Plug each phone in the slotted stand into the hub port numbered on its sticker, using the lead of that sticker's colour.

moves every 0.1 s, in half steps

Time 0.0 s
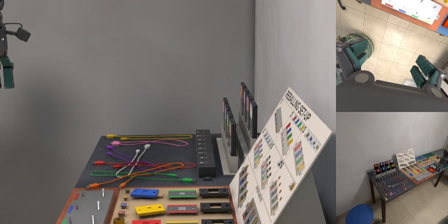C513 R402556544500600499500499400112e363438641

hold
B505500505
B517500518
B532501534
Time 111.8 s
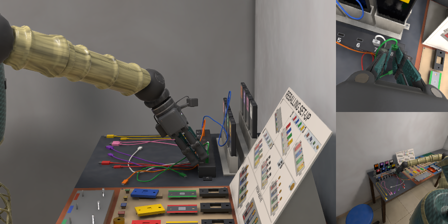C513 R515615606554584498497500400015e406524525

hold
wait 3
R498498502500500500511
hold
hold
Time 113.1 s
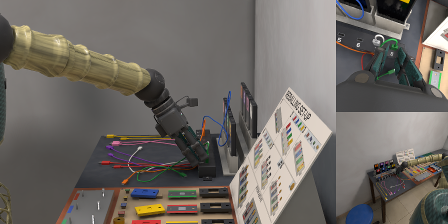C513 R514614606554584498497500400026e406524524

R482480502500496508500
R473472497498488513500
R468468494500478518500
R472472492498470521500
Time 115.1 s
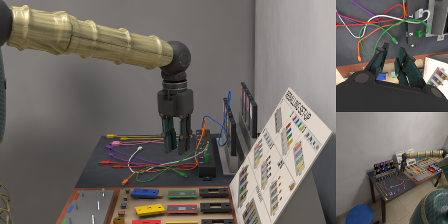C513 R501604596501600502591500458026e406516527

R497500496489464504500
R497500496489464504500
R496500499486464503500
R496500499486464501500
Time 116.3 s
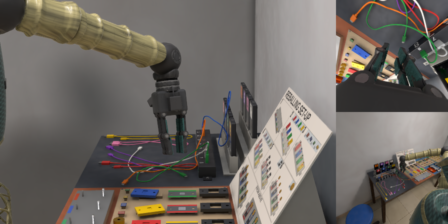C513 R499605595510597476592501539026e411509532

R494502501489466494500
R495500503491466494500
R493500504491464494500e480516482
R490502502490464492500
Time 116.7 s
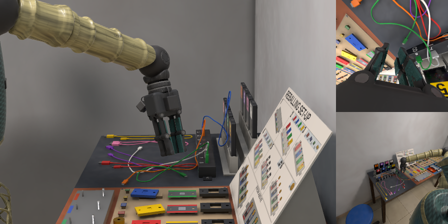C513 R498605596521594472578501562026e407510529

R490502502492464489500
R491502504492464489500
R491502504492464491500
R491502504494464491500e463546467
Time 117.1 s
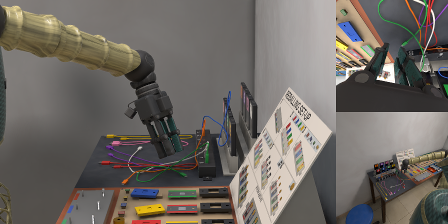C513 R496606596535590474559500581026e401515524

R490502502494464489500e455564460
R488504500494464489500
R488502502496466489500
R490502502498472490500
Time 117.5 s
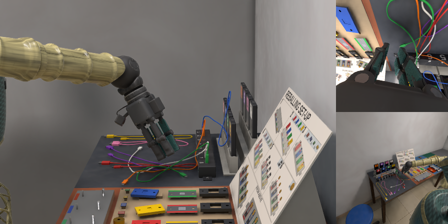C513 R494607596548586482535500594026e391532516

R493502504498478492500
R496502503499482494500e464634485
R495502503499484494500
R490504500498478492500e453620498
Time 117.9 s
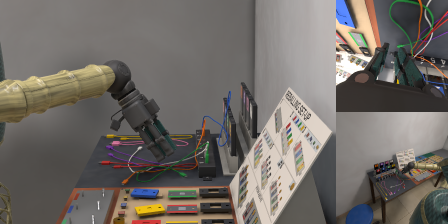C513 R492607597554583489520500598026e382562512

R487502498498470488500e441604500
R487506497497466486500e432574496
R487506497500466488500e429548492
R489502498500476492500e452514494
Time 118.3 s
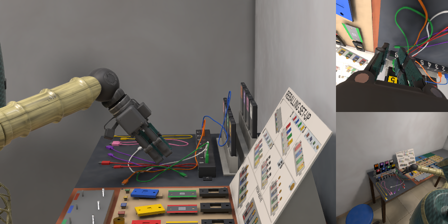C513 R490608596562578503495500600026e368579512

Re480482492
Re501468494
Re503466493
R500498500e503470495
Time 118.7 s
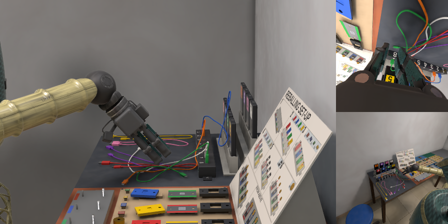C513 R489609596563577506491500600026e366574510

Re504474497
Re504474497
Re504474497
Re501474496
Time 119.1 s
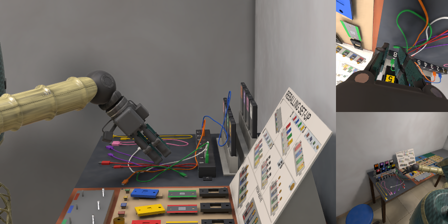C513 R489608596563577506491500600026e366568509

hold
Re502480498
hold
Re502480498
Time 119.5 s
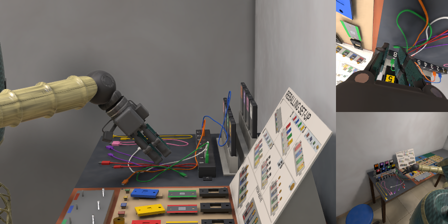C513 R489608596563577506491500600026e366564509

hold
Re502480498
R500498500
Re502486500
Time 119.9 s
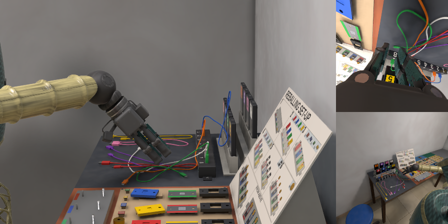C513 R489609596563577506491500600026e367560508

R500498500e502482500
Re502484500
hold
Re502488500
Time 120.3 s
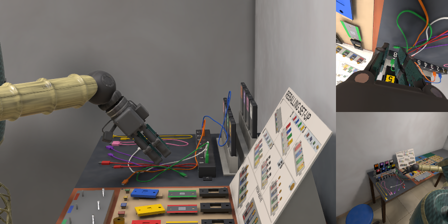C513 R489609596563577506491500600026e367558508

hold
Re502482498
hold
Re502484498
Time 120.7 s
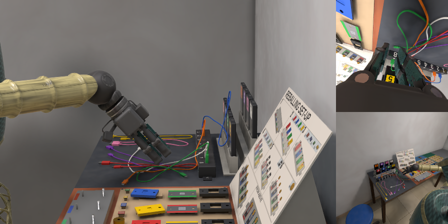C513 R489609596563577506491500600026e367554508

hold
Re502488498
hold
Re502490498
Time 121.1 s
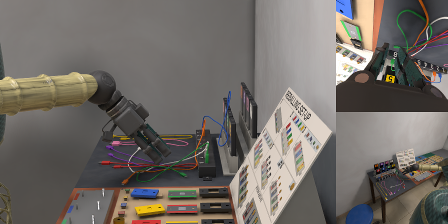C513 R489609596563577506491500600026e368552508

hold
R500498500e504488499
hold
hold
